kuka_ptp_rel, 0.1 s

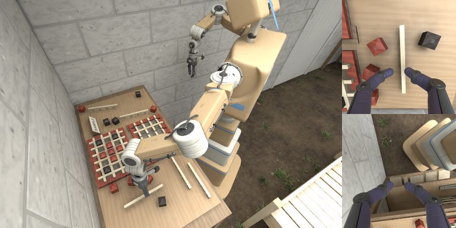R joints 104 14 -110 104 -71 9 39, 360 -136 980, 0 0 -100, -76 65 0, 20, tips 0 -19 146, 0 18 147. L joints 86 99 -112 76 -64 7 42, 154 680 890, 0 -1 -100, -90 44 -1, 21, tips 0 19 146, 0 -18 146. Torso joints 576. Base. Camera -111 870 1718, 37 -58 -73, -84 -55 1

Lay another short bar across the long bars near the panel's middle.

R: GRIP(20.9)
L: PTP_REL {A1 -0.16, A2 -0.07, A3 -0.07, A4 -0.43, A5 0.17, A6 0.27, A7 -0.29}
L: GRIP(20.4)
